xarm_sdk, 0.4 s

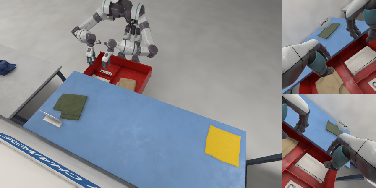R 756 -104 929, 4 1 -100, 100 6 4, 34, tips 21 31 153, 30 85 155, 6 85 155. L 759 78 928, 3 -1 -100, -98 19 -3, 34, tips 22 -31 153, 30 -85 155, 6 -85 155. Base. Camera 1631 811 2011, -50 -20 -84, -35 94 -2
right.set_servo_cartesian([755.6, -103.9, 928.6, 177.9, -0.2, 93.5])
right.set_gripper_position(243)
right.move_thumb(20.9, 30.8, 153.4)
right.move_index(29.9, 85.0, 154.7)
right.move_middle(5.6, 85.4, 154.7)
left.set_servo_cartesian([758.6, 78.1, 928.3, -178.4, 0.0, -101.0])
left.set_gripper_position(242)
left.move_thumb(21.6, -30.6, 153.2)
left.move_index(30.3, -84.6, 154.7)
left.move_middle(6.0, -85.1, 154.6)
base.move(0.0, 0.0, 0.0)

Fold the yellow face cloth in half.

right.set_servo_cartesian([755.6, -103.3, 928.7, 177.9, -0.2, 93.5])
right.set_gripper_position(240)
right.move_thumb(21.2, 31.4, 153.4)
right.move_index(29.8, 84.6, 154.3)
right.move_middle(5.7, 85.5, 154.7)
left.set_servo_cartesian([758.7, 78.9, 928.2, -178.4, 0.0, -101.0])
left.move_thumb(20.9, -31.3, 153.2)
left.move_index(30.3, -84.7, 154.7)
left.move_middle(6.2, -84.4, 154.5)
base.move(10.7, 45.1, 0.0)
